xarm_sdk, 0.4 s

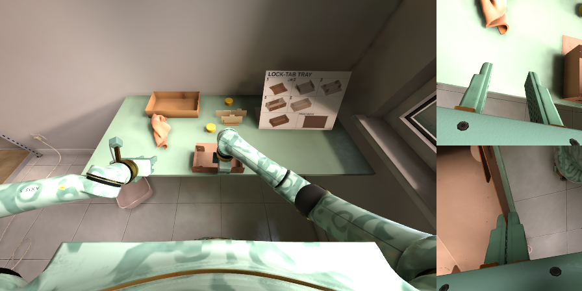R 422 -13 804, 1 10 -99, -100 1 -1, 0. L 407 265 918, 71 -1 -71, -1 -100 1, 39. Base. Head 0 54. Camera 129 0 1394, 58 0 -81, 0 -100 0
right.set_servo_cartesian([422.2, -13.1, 804.0, -179.6, 6.0, -90.7])
right.set_gripper_position(0)
left.set_servo_cartesian([406.5, 265.1, 918.4, 179.3, -45.0, -0.1])
left.set_gripper_position(301)
base.move(0.0, 0.0, 0.0)
head.move(0.0, 54.3)

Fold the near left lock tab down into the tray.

right.set_servo_cartesian([421.9, -11.5, 804.9, -179.6, 6.0, -92.7])
right.set_gripper_position(4)
left.set_servo_cartesian([405.9, 265.2, 917.9, 179.3, -45.1, 0.0])
